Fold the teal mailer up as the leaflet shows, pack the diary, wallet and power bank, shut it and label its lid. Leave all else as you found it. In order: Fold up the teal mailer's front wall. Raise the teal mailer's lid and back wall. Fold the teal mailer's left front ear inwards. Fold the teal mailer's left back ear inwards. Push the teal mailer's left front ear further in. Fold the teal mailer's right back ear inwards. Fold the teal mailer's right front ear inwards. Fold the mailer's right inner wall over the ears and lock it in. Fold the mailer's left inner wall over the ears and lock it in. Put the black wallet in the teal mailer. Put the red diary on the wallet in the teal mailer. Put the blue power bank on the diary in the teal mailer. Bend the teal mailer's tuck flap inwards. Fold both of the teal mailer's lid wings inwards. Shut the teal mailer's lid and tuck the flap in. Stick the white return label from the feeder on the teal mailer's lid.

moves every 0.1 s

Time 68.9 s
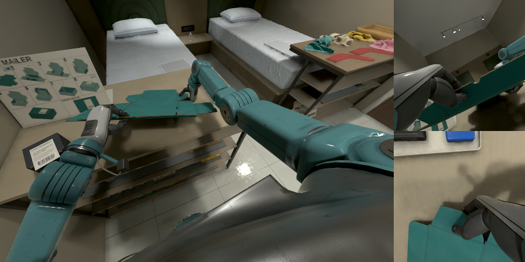C553 R478620402421549537539587468000t516539623i521553625m505550624e530567324 L442577323510567574516572432000t515461624i521450625m503447624e408601217 E473553

hold
Rt503526488m500490495
hold
hold
hold
hold
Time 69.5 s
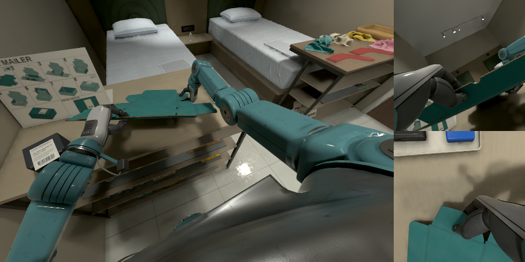C553 R478620402421549537539587469000t515540623i518553624m503550625e530567324 L442577323510567574516572432000t515461624i521450625m503447624e408601217 E473553

R501494503505498501500 L503506499501498499500
R503488506510496502500 L506512497501497499500
R504483508514494502500 L510517495502496499500
R504480509517492503500 L511520495502495500500
R503481510518491503500 L513523496501494500500
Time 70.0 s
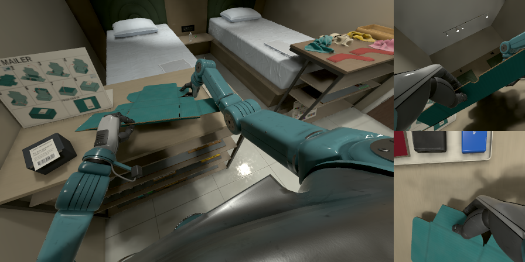C553 R479612406416538539538592492000t515540623i518553624m503550625e535575322 L445584321506565576522573436000t515461624i521450625m503448624e416606212 E473553

R503483511517490503500t502525488i502482491 L515525498498494499500
R501488512514489502500 L518529502492494497500
R500495512512489501500 L520531507486494496500t504474487i497522489m502509495e521505516
R497500510509489500500 L520530510483495496500e507499529
R496503508506489499500t501526488i499483492 L518527511481496496500e500494535
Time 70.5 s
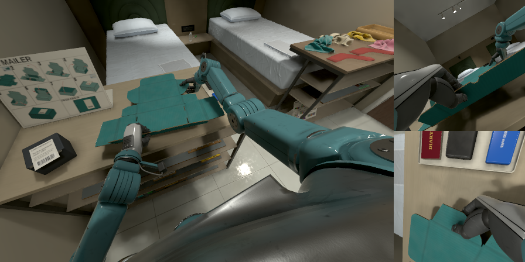C553 R479609411409529529535592519000t516539623i521552624m503550625e537575322 L454599322503579562533558425000t515462624i521451625m505449624e428609215 E473553

R496505506505490498500 L516526511481497496500e506494533
R497505505506490498500 L515526512481498495500t504472487i497520489m500507496e506493533
R498506502507490498500i496485493m502490494 L513526512481498494500e503491532
R499505500509491498500 L510524513481499494500e505490530
R500501495511491497500 L507523512482500494500e508491526
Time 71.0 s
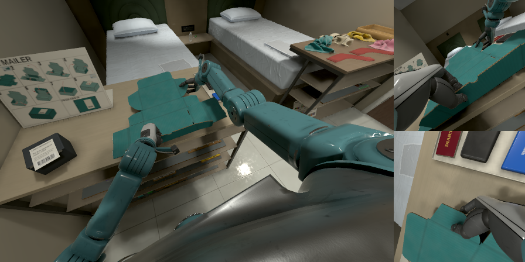C553 R478611412406529518534587536000t518539624i525552624m503550625e536569325 L461614327510594532540526412000t515463624i521451625m505449624e431606232 E473553

R502496491513490497500 L505520511484501494500
R504490487515489497500 L502513509488501496500
R505487485515489497500t497526488m503489493 L500506506493501497500e495493513
R505486484515488497500 L499502504e490494509
R504487485515486497500 L498501503499501499500m500505498e491495505
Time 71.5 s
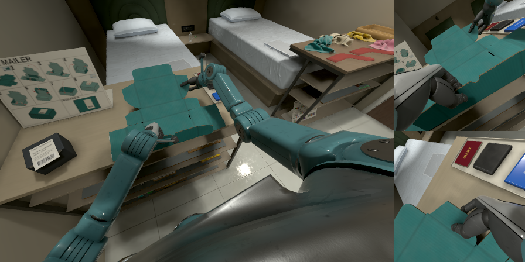C553 R481606407405531510530574560000t518540623i525553625m501550625e544582319 L462619329516597517540509409000t515463624i521451625m505450623e431602239 E473553

R504489485515485498500i494484492m504488492 Le495497503
R504489485515485498500e520509494
R504491484514485499500
R504492483514484499500t494526487m504487491 L500499502501500500500
R505493483514484499500
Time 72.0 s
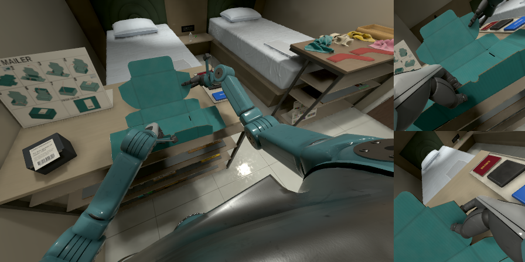C553 R484599399405532493512552585000t519540623i528552624m502551626e553587315 L462619329516598515539508408000t515463624i521451625m505450624e430602240 E473553

R504493483514484499500i491483491m504485490
R505494482513484499500
R506495481513484500500t497524488 L500500502502500500500
R507495481513484501500 L500500501503500501500
R507496480512483502500i498484492 L500500500504499501500
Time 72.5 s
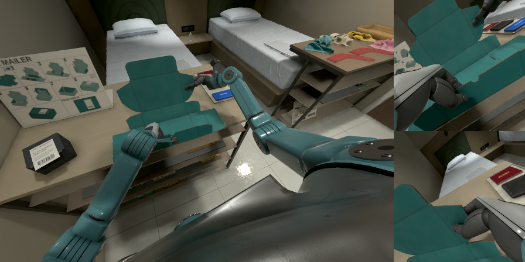C553 R487595389409535477487530595000t514540623i521551624m503552626e561590312 L462619329515597517539510409000t516462624i521451625m505450624e430602240 E473553

R508498479512483502500 L501501500504499501500
R508499478512484502500 L501501499505499502500
R509501476513485503500i498486493 L502501497507499503500
R510504474513486504500 L502502496509498503500
R511507473513486505500t501526488i499488495 L502503495511498504500
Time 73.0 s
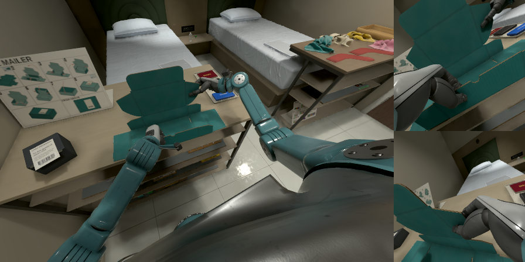C553 R492595377415537462461505592000t513538623i518550623m503552626e567593308 L463619328510595529541522412000t515462624i521451625m505449624e430604236 E473553

R511512473513487506500 L503504494512497505500
R510517475512487506500i501490496m502483489 L503505494513497505500
R510521476512487506500 L503505494514497505500
R509524478512487506500 L503506493515497506500
R509526480511488505500t504529486i499487493m501488494 L503507494515497506500e502506480
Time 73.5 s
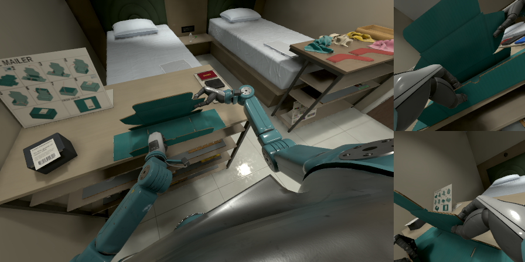C553 R497600363420536452442477578000t515537624i520548623m504553625e568598301 L464619325499586552543547423000t515462623i521451625m505448625e432608226 E473553

R508525485509490504500 L503507495512497505500t505472487m500507496e501504485
R505518489506492503500 L501505496509498504500
R503511493503495501500 L500503497505499503500
Ri497489494m500484492
hold
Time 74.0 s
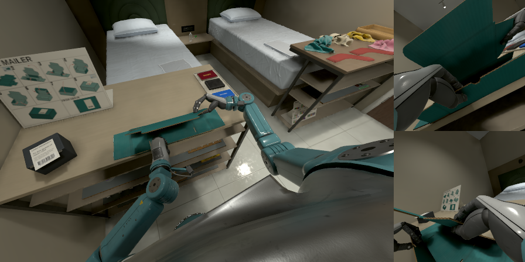C553 R500606358423537449437466570000t515537624i524547623m506556626e568600298 L465620323494579561542557429000t515462624i521451625m504448624e432609221 E473553

hold
Rt503529486i494491495
hold
hold
Rt506529487i500488494m497484492
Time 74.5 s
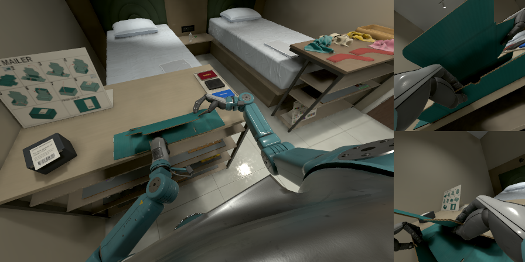C553 R499606358423537448437467570000t514537624i519548623m508555626e568600298 L465620323494579561542557429000t515462624i521451625m504448624e432609221 E473553

hold
hold
hold
R500504504
R499500509495503496500 L497500503496500498500
R496496515491507494500t509530486i502489494m500483491 L496499506492501496500
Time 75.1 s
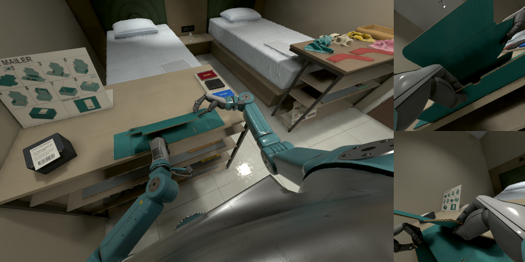C553 R499605359423536448437469571000t513537624i518548623m505555626e567600299 L465620324495580559542556428000t515462624i521451625m504448624e432609221 E473553

R494491520489510492500 L496497508488503495500
R493488522488512490500 L496496507486504495500
R492488524486513490500t509530486i500491495m503484491 L496496508486504494500
R491489526486513491500 L496496508486503494500
R490490526486513492500 L497497508487503495500
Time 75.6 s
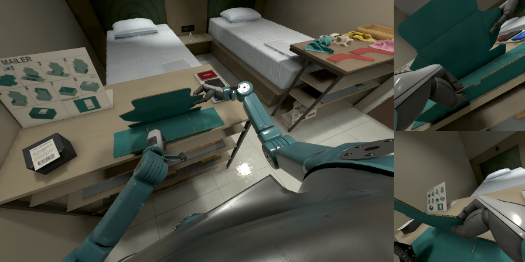C553 R495598369418536455450492586000t515537624i519548623m505554626e568596303 L463619327506592539542533416000t515462624i521451625m504449624e431607230 E473553

R490492527486513492500 L497498507488503495500
R489495527487514493500 L498499507490503495500
R489497527487514494500t507528487i501488495m499485492 L498499506491502496500
R489499524487514495500 L498500505492502497500
R490500523487515496500 L498499504494501498500
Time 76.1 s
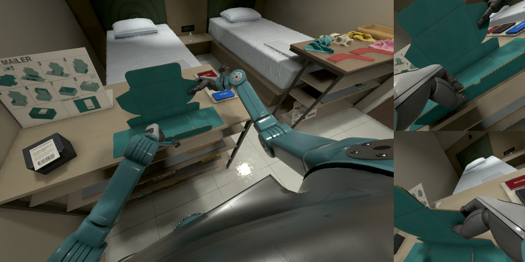C553 R490595383413536466471518594000t517538624i526548623m506552626e565591310 L462619329514597521540514409000t515463624i521451625m504449624e431603237 E473553

R491502521488516496500 L499500503495501498500
R492502519489515497500 L499500502496501498500
R493502516491513498500 L499500502
R495502512493510499500 L499500502498501499500
R497501507496506499500
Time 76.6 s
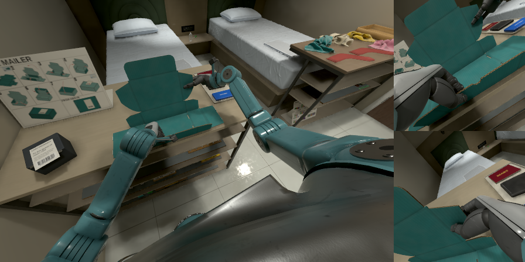C553 R486596392408535480494536593000t518538624i527549624m506552626e561589314 L462619330517597515539507408000t516463624i521451625m504449624e431602240 E473553

hold
Ri493487493
hold
hold
hold
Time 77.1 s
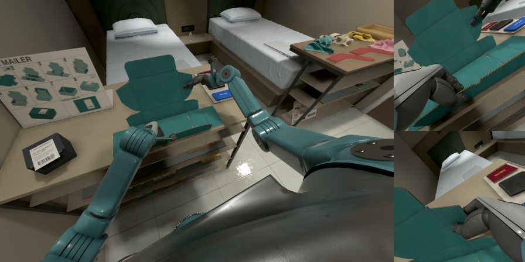C553 R486596393408535482496537593000t516539624i521550624m506552626e560589314 L462619330517597515539507408000t516463624i521451625m504449624e431602241 E473553

Rt503514495i500492497m499493496
Rt501500500i501500500m500499500
Rt500499500i501501500m501501500
Rt500499500i500501500m501501500
Rt500498499i500502499m500502499
Rt501498500i500502500
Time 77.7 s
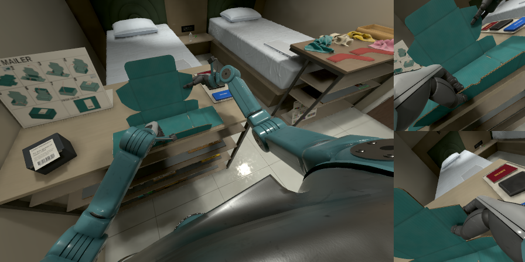C553 R486596393408535482496537593003t516536624i522553624m506555626e560589314 L462619330517597515539507408000t516463624i521451625m504449624e431602241 E473553

Rt500491500i500511500m500510499
Rt499487501i500516501m499513499
Rt499483501i499519501m499517500
Rt499487500i499515501m499514500
Rm499509500
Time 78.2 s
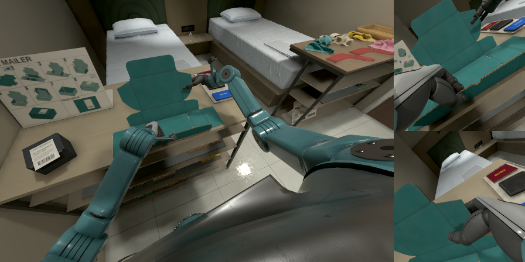C553 R486596393408535482496537593040t515519625i521574625m505574625e560589314 L462619330517597515539507408000t516463624i521451625m504449624e431602241 E473553

Rt500497500i500504500
hold
hold
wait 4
R504501503499501500500
R513502508498502500500
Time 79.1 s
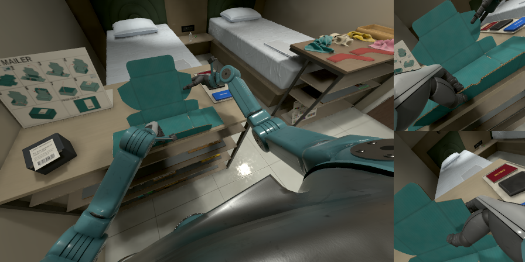C553 R486596393408535482496538593047t515516625i521578625m504578625e560588314 L462619330517597515539507408000t516463624i521451625m504449624e431602241 E473553

R522502514497504500500
R528502518496505500500
R528502518495505500500
R523502515496504500500
R515502509498503499500
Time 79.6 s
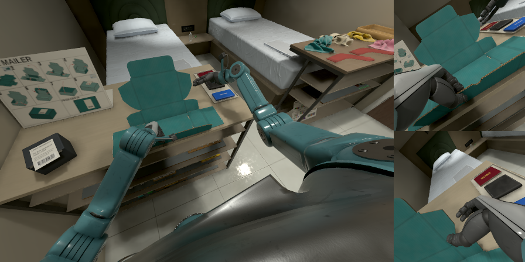C553 R499598401407533487503544590047t515516625i521578625m504578625e564585317 L462619330517597515539507408000t516463624i521451625m504449624e431602241 E473553

hold
hold
hold
Lt505470486m500505498
R500500501
R501500499501498500500t500506500i500495500m500495500
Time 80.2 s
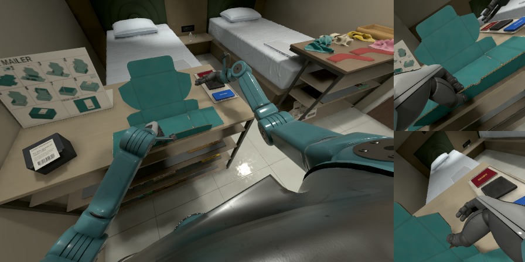C553 R501598403407534488505544589047t515516625i521578625m504578625e564584317 L462619330517597515539507408000t516463624i521451625m504449624e431602241 E473553

R502499496504494500500
R503498492507490500500t500506500i500495500m500495500
R504496490509486499500t500505500i500495500m500495500
R504496488510485499500t500504500i500495500m500495500
R505496489511485499500t500504500i500495500m500495500
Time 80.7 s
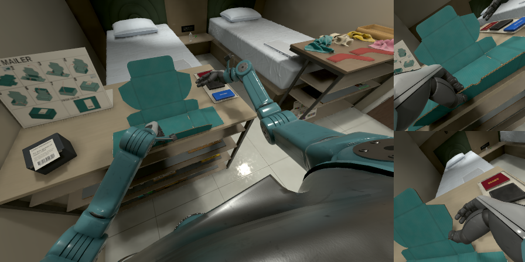C553 R502596398411538475488533594030t515524625i521569625m504569625e566583317 L462619330517597515539507408000t516463624i521451625m504449624e431602241 E473553

R505497488511485499500t500505500i500495500m500495500 L501500498e497500500
R504496489510484499500t500505500i500495500m500495500 L503499495e497501498
R503497489510484499500t500505500i500495500m500495500 L504499492
R504496489511484499500t500505500i500495500m500495500 L505500490500499499500
R504496488511485499500t499505500i500495500m500495500 L505500488
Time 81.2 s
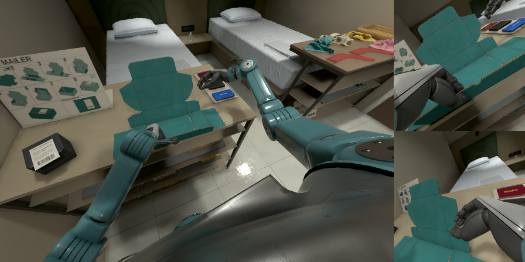C553 R505595391422547458459513590014t516532625i521561625m504561625e567581319 L464618326517597515539507408000t515463624i521451625m504449624e431602239 E473553

R504496488510485499500t499505500i500495500m500495500 L505500487
R504496488510485499500t500505500i500495500m500495500 L505501488
R504496489510484499500t500505500i500494500m500495500 L506501488
R503497487510484499500t500505500i500494500m500495500 L506500488499499500500
R502496486511485499500t500506500i500495500m500495500 L505500488
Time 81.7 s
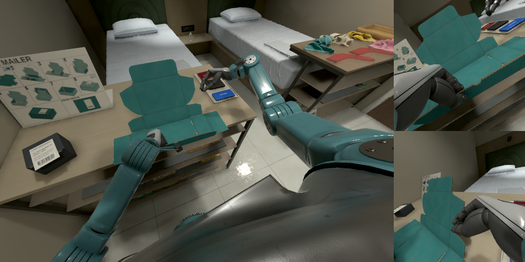C553 R508593384436557448436498577000t515539625i521553626m504553626e567577321 L467618320517597515540507409000t515463624i521451625m504449624e432604235 E473553

R497496481512487497500t500504499i500496499m500498499 L505500488
R488497473513490494500t501514495i499490496m500495498 L506500487500499500500
R479499465513495491500t503523490i498484493m500492496 L505500490
R472500460513500489500t502517493i498488495m500495498
R467502458513504488500t502507498i499494498m500499500 L500500499
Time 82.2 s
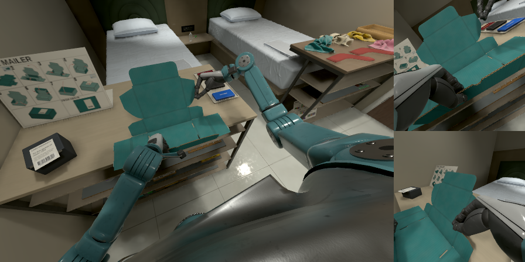C553 R499593368452577458427492568000t514544624i520551626m504549624e571585315 L469618315517597515541507409000t515463624i521451625m504449624e433606232 E473553

R464504458513506489500t501501499i500498499m500501500
R465510462512505490500t501501499i501498499m500501500
R468517469510504491500
R472525477508504493500m500499500
R475532483507503494500m501499500
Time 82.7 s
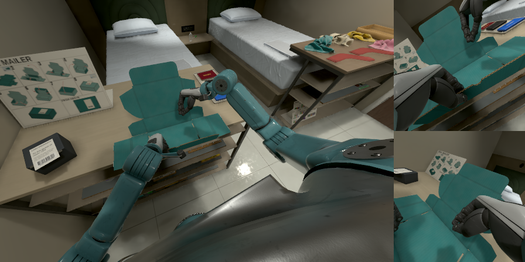C553 R483603352463590478432490573000t514542624i522551626m504550625e570593307 L469618315517597515541507409000t515463624i521451625m504449624e433606232 E473553

R479533488506502495500
R483529491504502496500
R488520493503501497500
R494509496
R499502500
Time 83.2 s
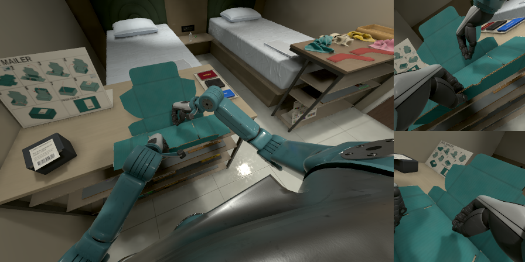C553 R476614348468593484433490574000t514542624i522551626m505550625e565598302 L469618316517597515541507409000t515463624i521451625m504449624e433606232 E473553

hold
Ri500497499
R500502500
R501511500500501500500
R501520500
R501524500500501500500
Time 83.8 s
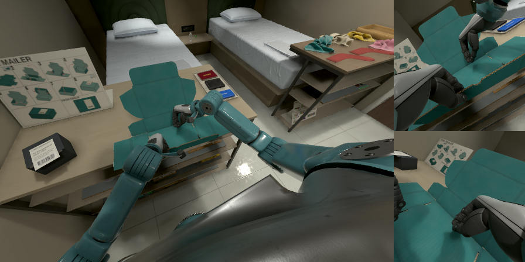C553 R476619349468593484434490574000t515542624i522551625m505550625e566599301 L469618315517597515541507409000t515463624i521451625m504449624e433606232 E473553

R501523500500502500500
R501519500
R500513500
R500509500
R500508500
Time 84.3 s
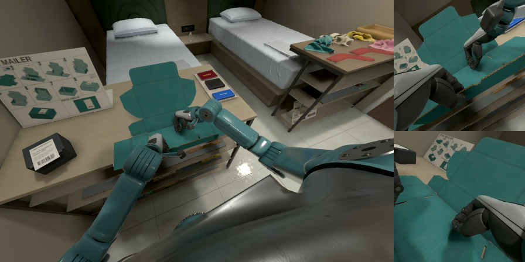C553 R477626349468593485435490575000t515542624i522551625m505550625e566601298 L469618315517597515541507409000t515463624i521451625m504449624e433606232 E473553

hold
R501505499
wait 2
R501506499
R501509499
R501511499
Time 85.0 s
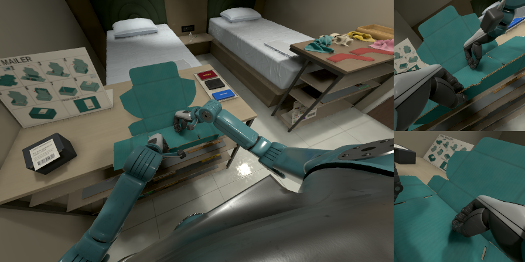C553 R476627349467593486435489575000t515541624i522551625m505548623e566601297 L469618316517597515541507409000t515463624i521451625m504449624e433606232 E473553

R502512499
R502513499
R502514498t501509497i499495498m500500501
Rt502520492i498487495m500497500
Rt504530486i497480490m500494498
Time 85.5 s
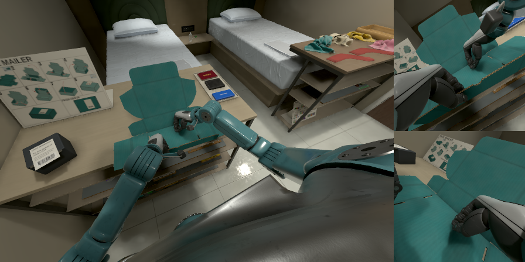C553 R476627349466593486435488575000t515544623i522550625m505547622e566601297 L469619316517597515541507409000t515463624i521451625m504449624e433606232 E473553

Rt504529486m500494498
hold
hold
L500500501
hold
L500500500
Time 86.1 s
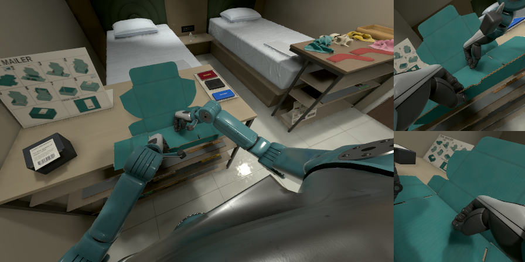C553 R476627349466593486435488575000t514546623i521550625m504547621e566601297 L469619316517597515541507409000t515463624i521451625m504449624e433606232 E473553

Lt504470485i497519490m501506496
L500500501
hold
L500500501
Rt504525486i498481490m500495499
Ri498482491 Lt504471487m501505498
R504514498i498481490 Lt502486495i498509496m500503499
Lt500501500i500499500m499500500
R505515498 Lm500499500
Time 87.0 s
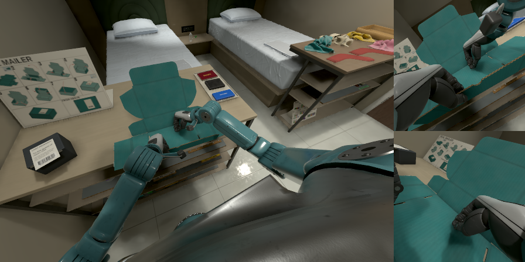C553 R476628349466593486435488575000t513546622i521550625m504547621e566601297 L469619316517597515541507409000t515463624i521451625m504449624e433606232 E473553

R505516498 Lt500501500i501498500m500498500
Rt505525487 Lt500500499i500498500m500497500
Ri498480490 Lt500502499i500497500m500496500
Lt500508500i500486501m500490501
Lt501514500i500482500m500486501
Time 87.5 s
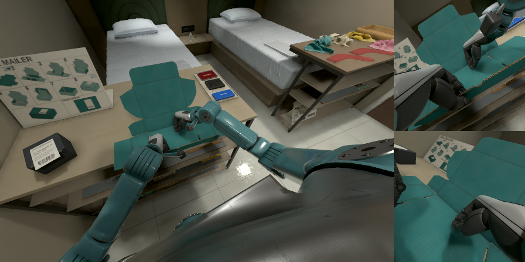C553 R476628350466593486435487575000t513546622i521550625m504547621e566601297 L469619316517597515541507409011t515470624i522445625m504443624e433606232 E473553

Lt501519499i500483500m500483501
Lt501515499i500488500m500488501
Lt500505500
Lt500497501m500497500
Lt500494501
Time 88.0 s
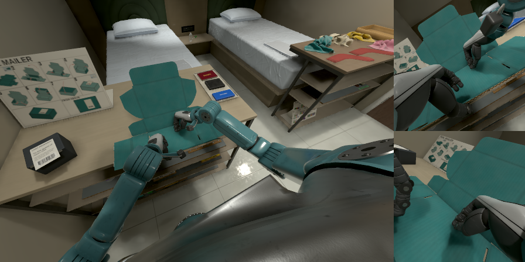C553 R476628350466593486435487575000t513546622i521550625m504547621e566601297 L469619316517597515541507409045t515486624i522426625m504426625e433606232 E473553

hold
Lt500496500
Lt499497500
L500500504502501500500t499497500
L499498508505502500500
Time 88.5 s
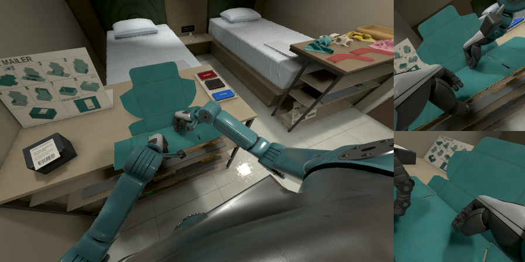C553 R476628350466593486435487575000t513546622i521550625m504547621e566601297 L469618316517597516541508409041t515482625i522426625m504425625e433606232 E473553

L499495511506502500500
L499492514504502500500
L498491518
L498493520
L497497521t502497499
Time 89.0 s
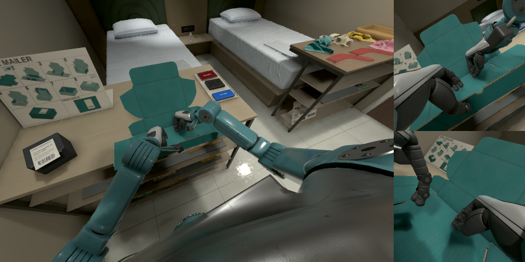C553 R476628350466593486435487575000t513546622i521550625m504547621e566601297 L468615324518596521538513409043t513483625i522426625m504425625e432604236 E473553

L496502521
L494505520t503495499
L494508517
L495510515t504493500
L496511513t504492500
